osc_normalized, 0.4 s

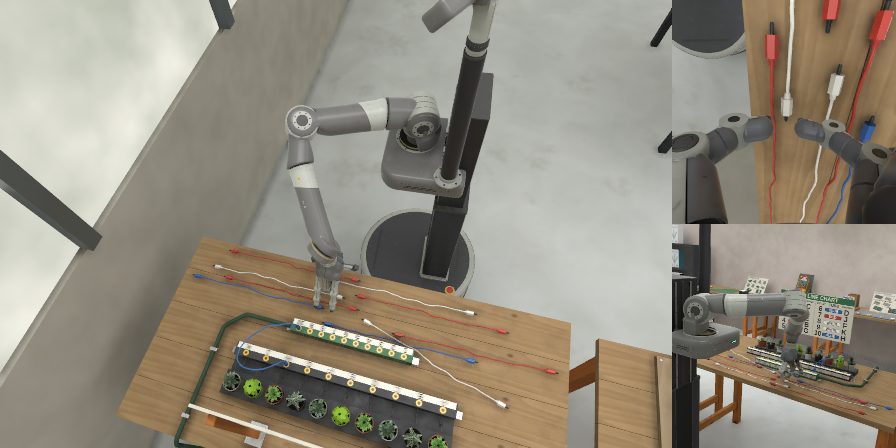R 285 442 58, 0 -9 -100, 7 99 -9, 20, tips 0 -23 158, 30 124 157, 0 21 160, -30 125 157. Base. Camera -3 1033 1547, 19 -47 -86, -97 -23 -9

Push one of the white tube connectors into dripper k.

[-0.001, -0.001, -0.051, -0.004, 0.005, 0.008, 0.74, 0.000, 0.000, 0.000, 0.000, 0.000, 0.000, 0.000, 0.000, 0.000, 0.000, 0.000, 0.000, 0.000, 0.000, 0.000]
